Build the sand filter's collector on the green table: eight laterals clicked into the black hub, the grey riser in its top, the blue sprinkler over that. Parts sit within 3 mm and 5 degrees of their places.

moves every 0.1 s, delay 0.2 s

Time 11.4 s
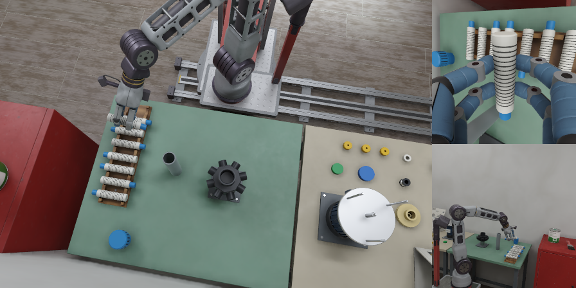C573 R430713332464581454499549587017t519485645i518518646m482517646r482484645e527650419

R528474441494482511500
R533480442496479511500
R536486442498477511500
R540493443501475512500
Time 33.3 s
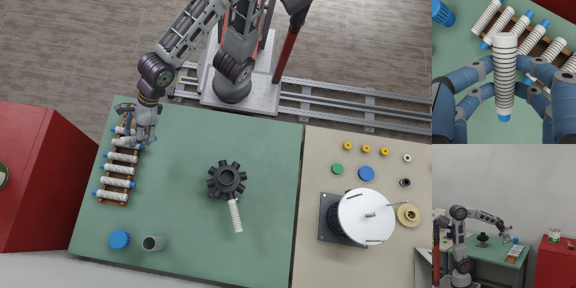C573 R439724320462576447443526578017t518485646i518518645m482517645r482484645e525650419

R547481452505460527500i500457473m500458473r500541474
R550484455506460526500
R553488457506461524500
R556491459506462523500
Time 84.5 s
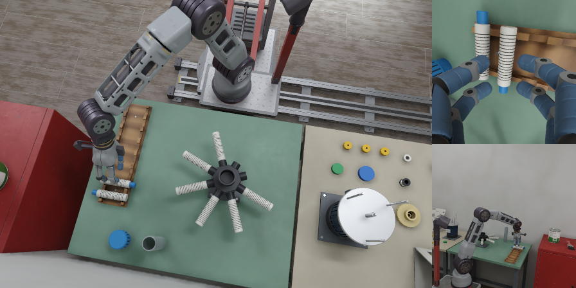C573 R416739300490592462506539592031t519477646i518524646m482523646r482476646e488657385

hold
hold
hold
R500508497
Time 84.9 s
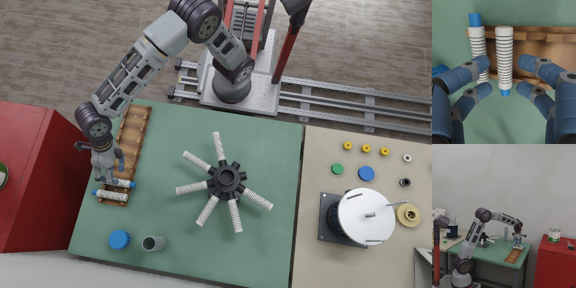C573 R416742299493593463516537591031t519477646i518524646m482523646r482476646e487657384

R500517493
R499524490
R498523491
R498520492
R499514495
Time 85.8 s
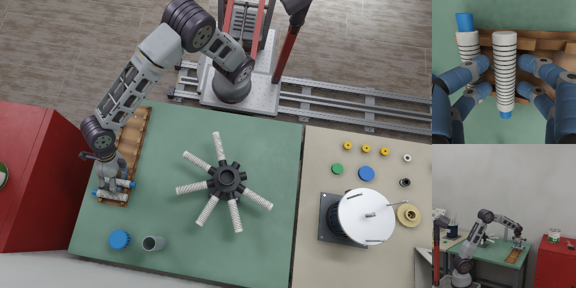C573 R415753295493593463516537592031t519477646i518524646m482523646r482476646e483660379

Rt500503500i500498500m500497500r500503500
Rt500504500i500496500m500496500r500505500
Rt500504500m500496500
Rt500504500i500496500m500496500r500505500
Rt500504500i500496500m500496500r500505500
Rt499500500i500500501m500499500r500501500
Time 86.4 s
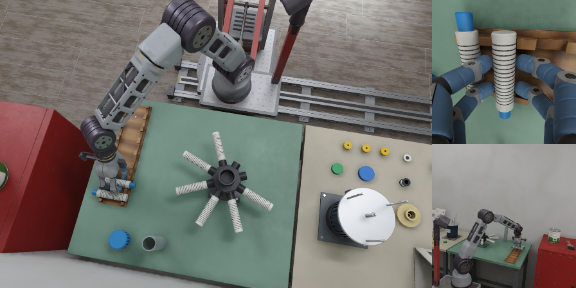C573 R415753295493593463515537591024t519480646i518521646m482520646r482480646e483660379

Rt500514494i500479492m500478491r500522491
Rt500528485i500461477m500460477r500539476
R500495501t500534479i500454467m500453466r500547466
R500486503t500532480i500455469m500455468r500545468
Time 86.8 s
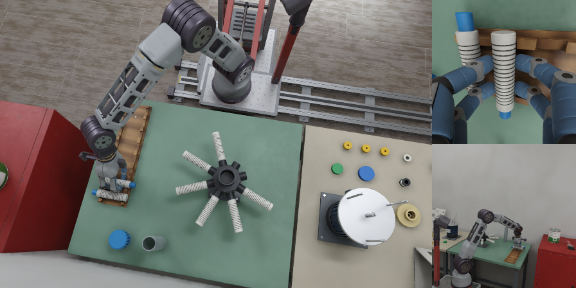C573 R415753295493593463515537591019t518483646i518518646m482518646r482483646e483660379

R508473504498494505500t500532481m500454468
R521462505496482515500t500533479i500453466m500452465r500547466
R536454506494471525500t500534478i500452464m500451463r500548464
R548454506494464531500
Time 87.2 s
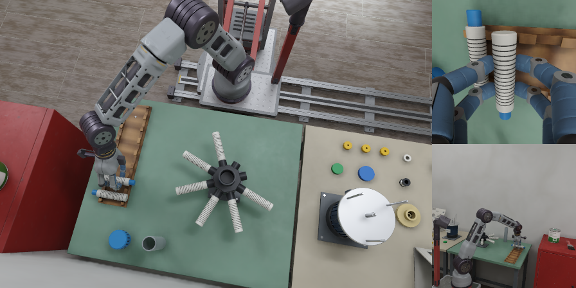C573 R417746296491592461509539592017t518484645i518518646m482517646r482484645e485659381

R554457504495462534500
R555462503498461535500
R554469503501460536500
R552474503503459536500
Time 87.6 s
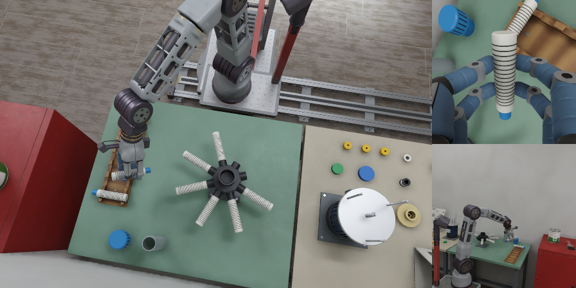C573 R435728297475581447449536578017t518485645i518518645m482517646r482484645e506651398

R551478503505459536500
R550480503506460535500
R552483503507460535500
R553486503508459534500
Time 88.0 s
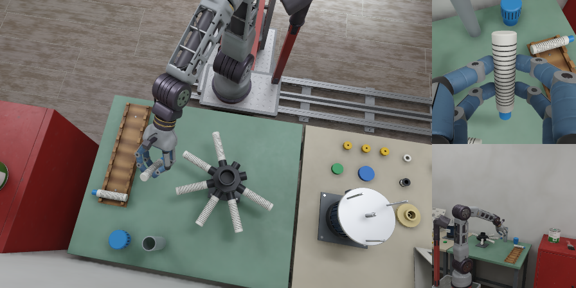C573 R456717298470570435407495537017t518485645i518518645m482517646r482484645e520649416

R556488502509458534500
R558489502509458533500
R562492502508457531500
R565495503508456529500
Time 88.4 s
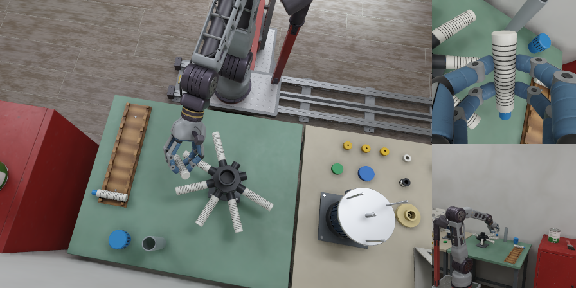C573 R478712299477564427416449482017t518485645i518518645m482517646r482484645e525651430

R568500502508456526500
R569504502509458523500
R569511501509462519500
R568517502510466515500
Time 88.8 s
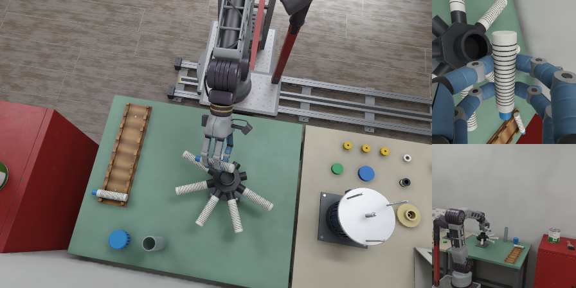C573 R504710300495567426466429438017t518485645i518518645m482517646r482484645e522653439

R566525501511472510500
R563531501513480507500
R552540500513488504500t500534479i500451463m500451462
R535548500511495503500
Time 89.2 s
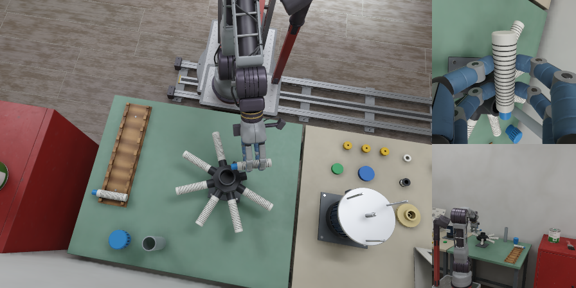C573 R531718302511577437510436424017t518485645i518518645m482517646r482484645e516652435

R518546499508499501500
R507535499504500500500
R501519499
R499509500
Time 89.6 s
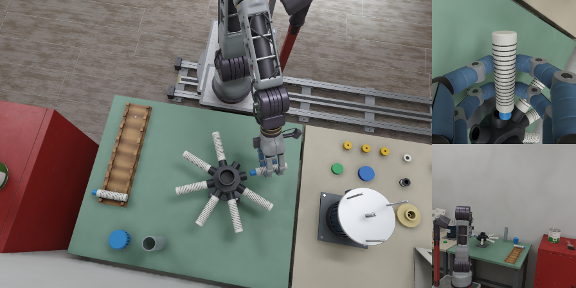C573 R544735302511585448519447417017t518485645i518518645m482517646r482484645e515650422

hold
hold
hold
R499499501500499500500
R497498501500498501500
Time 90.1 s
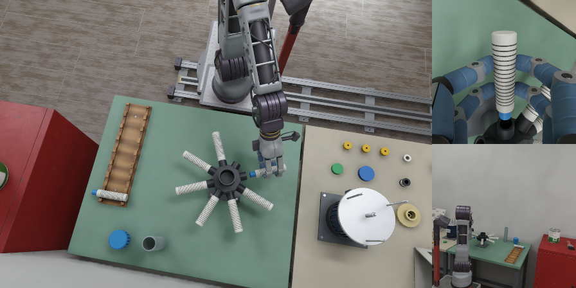C573 R544739302512585449518447417017t518485645i518518645m482517646r482484645e515650419

R494498501
R494499500
R494500499
R494500499
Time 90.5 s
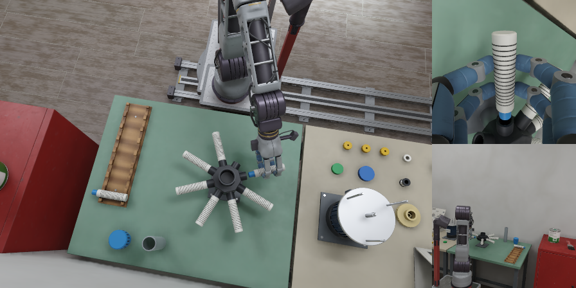C573 R543738302512585449520447417017t518485645i518518645m482517646r482484645e515650420

R494500498
R494500499
R495500498
R494500499
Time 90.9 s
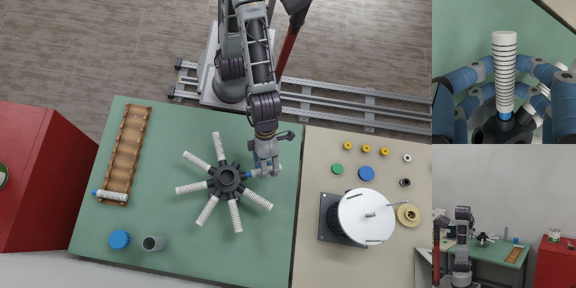C573 R540738301512585449520447417017t518485645i518518645m482517646r482484645e516650420

R494500499
R494500499
R494500499
R494499499
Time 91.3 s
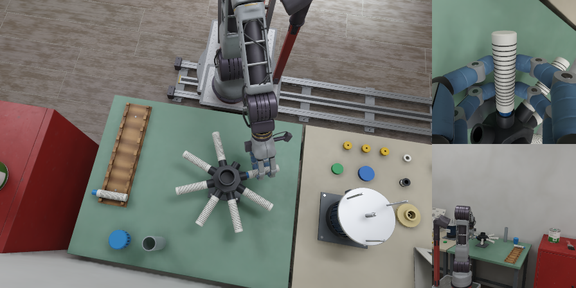C573 R538738301512585449520447417017t518485645i518518645m482517646r482484645e516650420

R494499499
R494500499
R492500498t500533480i500451462r500548465
R491500498
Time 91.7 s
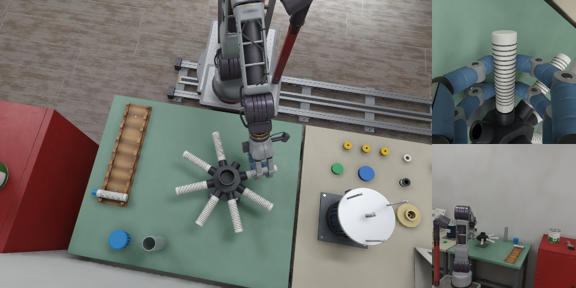C573 R536738301512585449520447417017t519485645i518518645m482517646r482484645e516650420

R500500500500500500500t500535478i500452464m500451463r500548463 B500500500
hold
hold
hold
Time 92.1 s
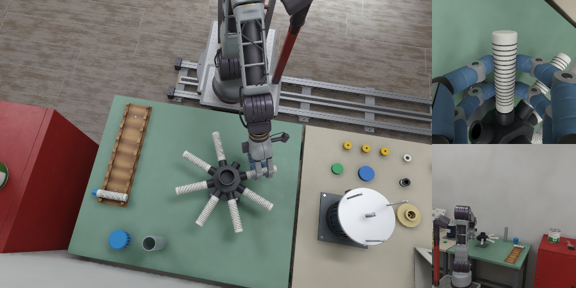C573 R536738300512585449520447417017t519485645i518518646m482517646r482484645e516650419

hold
hold
R501499501500500501500
R502499502
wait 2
R501499501t500527485i500460476m500460475r500539475
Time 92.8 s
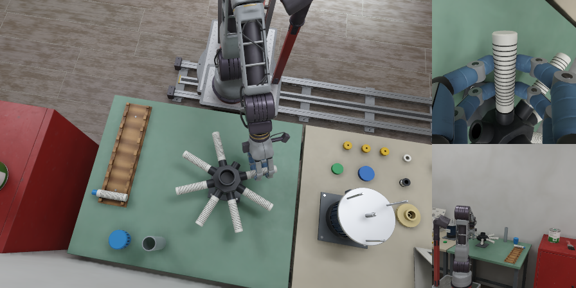C573 R536738300512585449520448417017t519485645i518518646m482517646r482484645e516650420

R500499501t500510496i500484494m500484494r500515494
R500499502t500499500i500500501m500500501r500501500
R500497503m500501500r500499500
R500491506i500500499
R498483509499500500500t500500499i500499499m500499499
R487469511496500500500t500497500i500501499m500501499r500498500
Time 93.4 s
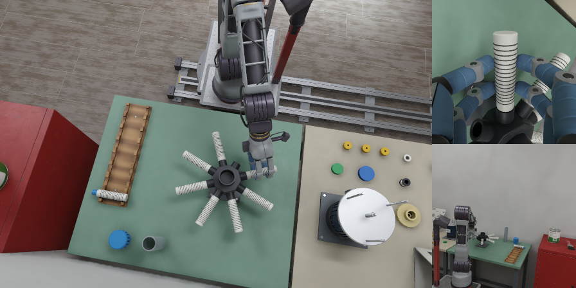C573 R536738301512585449520448417022t519483645i518521647m482520647r482482646e516650420

R473458509493501500500t500496501i500503500m500503500r500495500
R460452504490502502500t500496501i500503500m500504500
R453453498489503504500t500496501
R448458494489505507500r500498501
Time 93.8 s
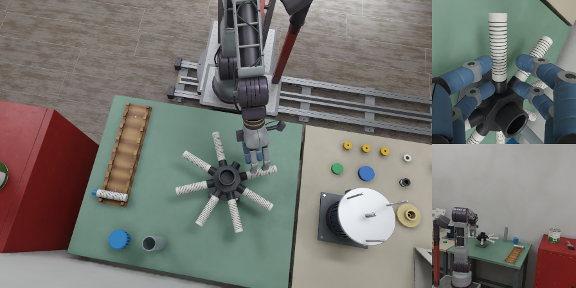C573 R529724305511582443520442421026t519480645i518522646m482521646r482479646e516651430

R445462493489506509500i500501501
R441470492490508511500
R438476492491509512500i500501500
R435485490493511512500
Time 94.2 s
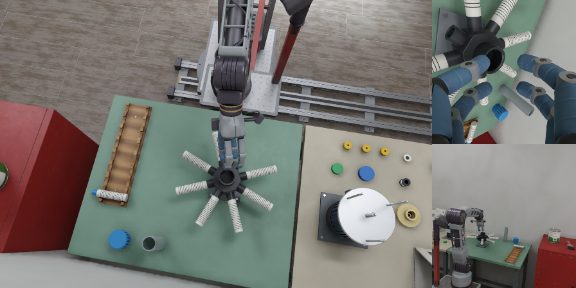C573 R508708302500573431521433429030t519477646i518524647m482523646r482476647e521653438

R433491490495511511500
R432499490497511509500
R432504490500511507500m500500501
R433512490502510504500
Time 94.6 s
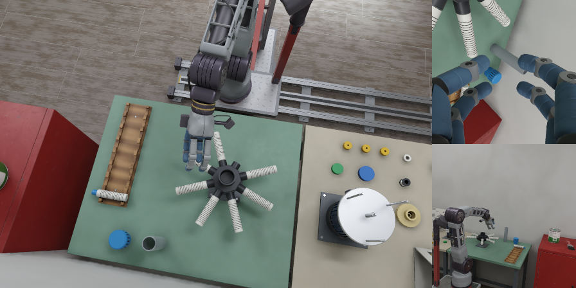C573 R485702299482566427522430432031t519477646i518524646m482524646r482476647e525652435

R434518489504510500500
R435525490506509497500
R438530490508508494500
R441536490509506491500
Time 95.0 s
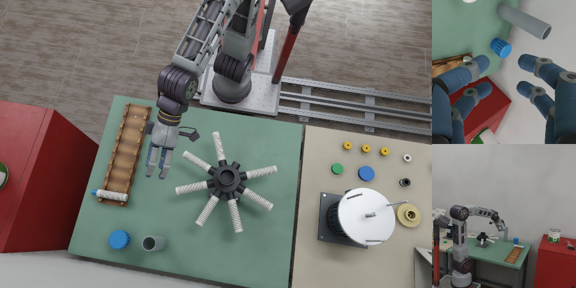C573 R455706295469567432515433427031t519477646i518524646m482524647r482476647e522650420

R444541491511505488500
R447545492512505486500
R451546492512504485500
R458544492513503484500
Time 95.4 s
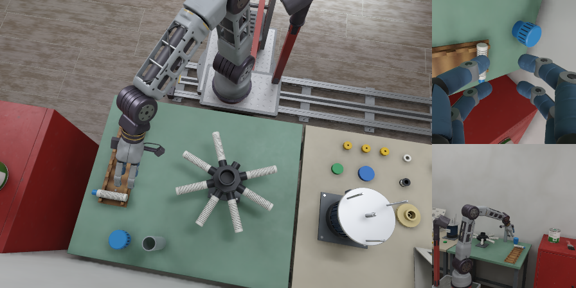C573 R431721291474579445500443418031t519477646i518524646m482524647r482476647e509650400

R466538493513502485500
R479527494509502489500
R489517495505501493500
R497507497
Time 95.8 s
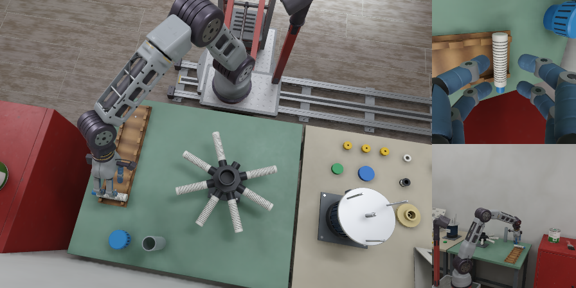C573 R416738289491591460486459410031t519477646i518524646m482524647r482476647e488658382

hold
hold
hold
hold
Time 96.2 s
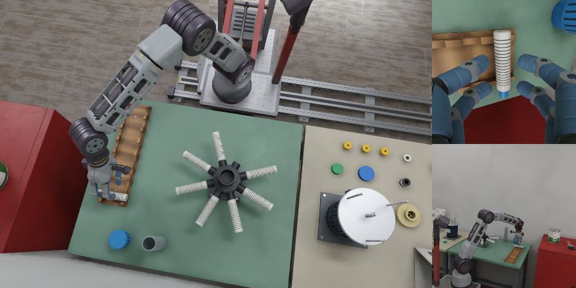C573 R415741288494593463484462409031t519477646i518524646m482524647r482476647e483661377

R499510498501501500500
R497519496
R497526493
R497524492
R499521493500500501500
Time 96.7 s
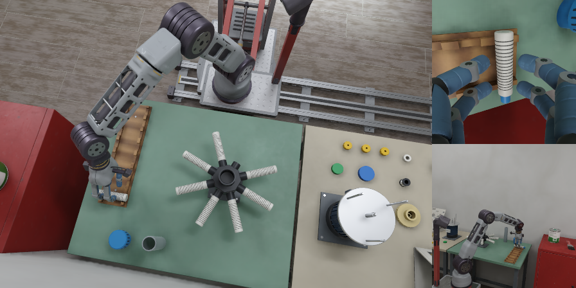C573 R414746287494593464484463409031t519477646i518524646m482524647r482476647e482662376

R499515495
R500507497
hold
Rt500499501
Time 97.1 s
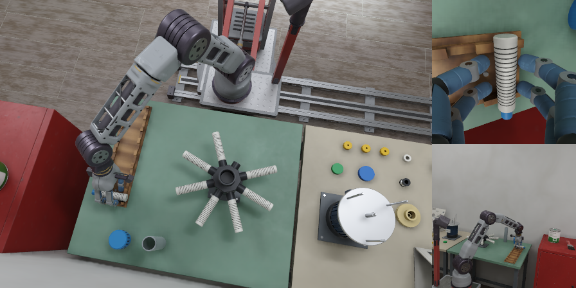C573 R413753284493593464484463409031t519477646i518524646m482524647r482476647e480664372

Rr500499500
hold
Rt500502501i500497500m500496500r500504500
Rt500504500i500495500m500494500r500505500
Rt500505500m500494500r500505500
Rt500505500i500495500m500499499r500505500
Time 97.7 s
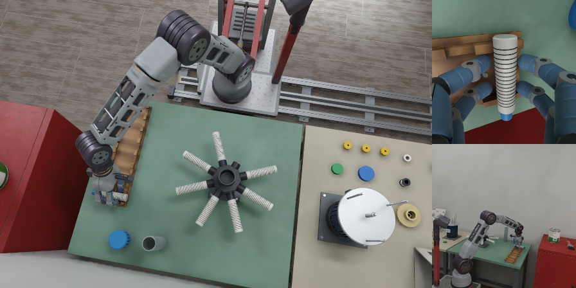C573 R414754284493593464484463408028t519479647i518523646m482522647r482478647e479664372

Rt500507497i500490496m500487495r500511496
Rt500520490i500470485m500467484r500529485
Rt500530482i500456472m500454470r500542472
Rt500531481i500455470m500452467r500543470
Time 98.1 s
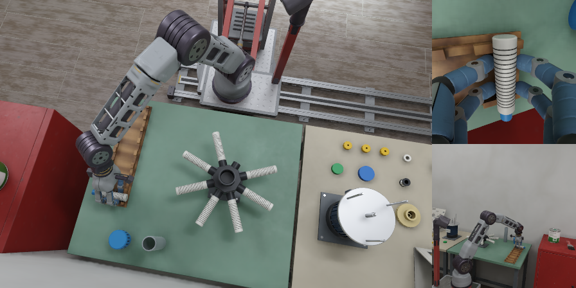C573 R414754284493593464484463409021t519483646i518520647m482520647r482483646e479664372

R500494502t500532480i500453467m500451464r500545468
R500485503t500532480i500452466m500450463r500545467
R508471504498498503500t499532479i500451464m500450462r500546466
R524460504495494510500
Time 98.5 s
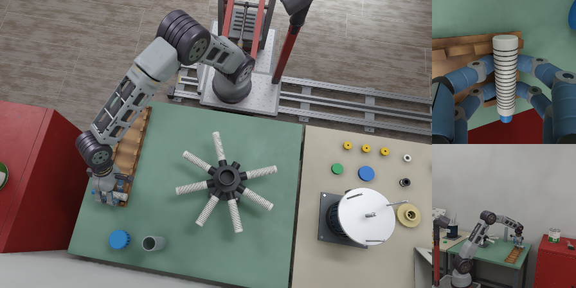C573 R414753285493593464484463409017t519486644i518519645m482518646r482485645e480664372

R541453503492490516500
R553454502491488519500
R560458502491487520500
R564463504491485521500
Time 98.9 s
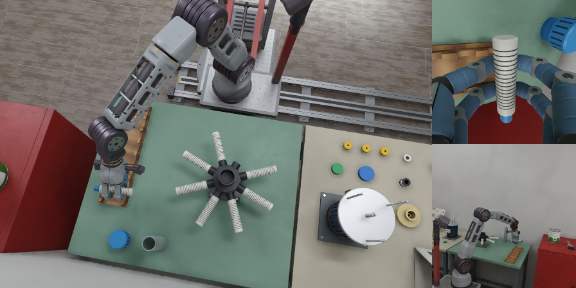C573 R422739286485589457495456410016t518486644i518518645m482518646r482485645e491657381

R565468508492483521500
R566473512493481521500
R567478515495480519500
R568483518497480516500
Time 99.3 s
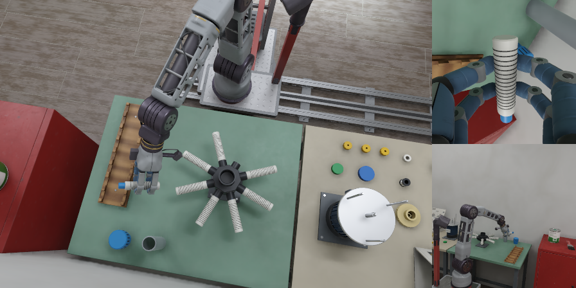C573 R449722287470575441531449420016t518486644i518518645m482518646r482485645e511650401

R568488520500479512500
R568492523503479508500
R566498526506479503500
R565502528509478497500
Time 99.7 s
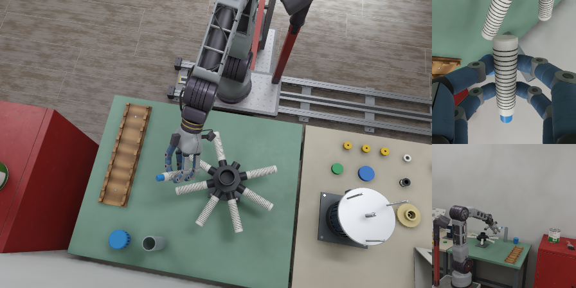C573 R476715295473566430562457435016t518486644i518518645m482518646r482485645e522650423

R563508530513478492500
R561514533517479487500
R557521535520481485500
R553527536523483483500
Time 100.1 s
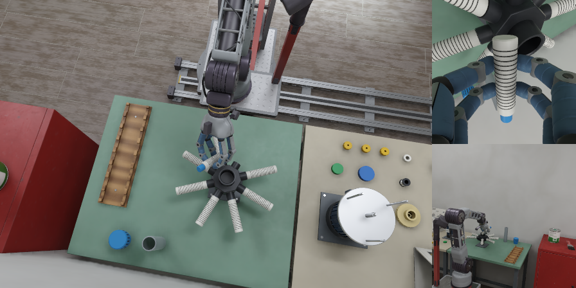C573 R502717306495576435577461450016t518486644i518518645m482518646r482485645e523653438

R546533533526486484500
R538537528529490485500
R526535517524493488500
R512528506514497493500
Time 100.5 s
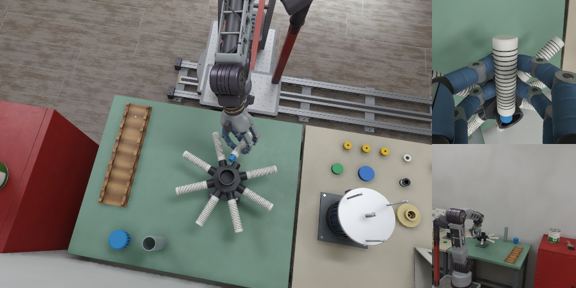C573 R523729321523590463579461454016t518486644i518518645m482518646r482485645e521653437

R502518499505499497500
hold
Rt501532480m500449462r500545467
hold
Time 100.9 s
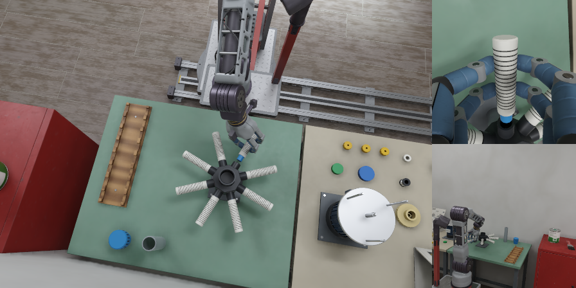C573 R528738324532593480578462451016t518486644i518518645m482518646r482485645e519650426

hold
R499500499
R497500497499500501500
R496500495
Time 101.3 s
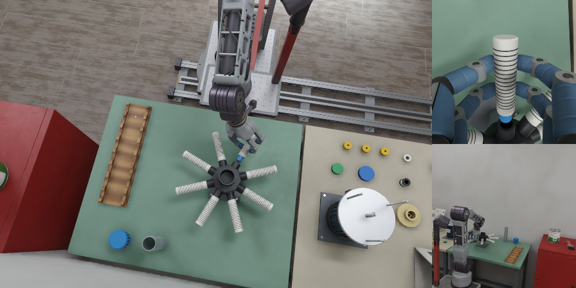C573 R528739324532593480578462450016t519486644i518518645m482518646r482485645e519650426

R497499495
R497500495
R497500495
R497500495
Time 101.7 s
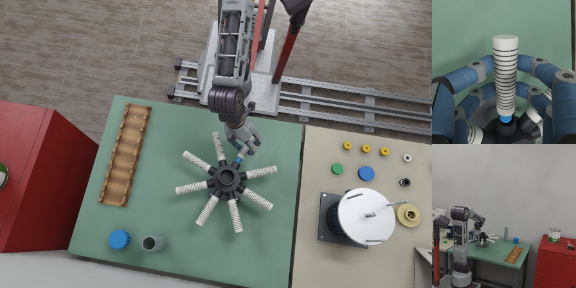C573 R526739322531593479579463451016t519486644i518518645m482518646r482485645e519650424

R497500495
R496500495
R496500495
R496500495
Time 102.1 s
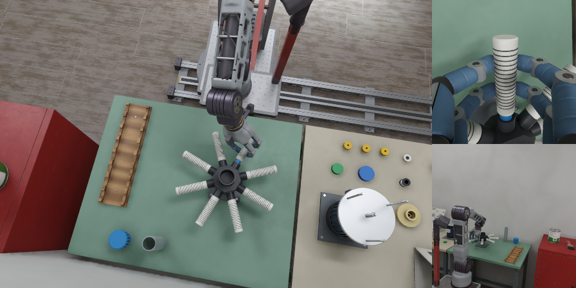C573 R525739320531593479579463451016t519486644i518518645m482518646r482485645e519650422

R497500495
R497500495500500500500
R496500495
R495500493
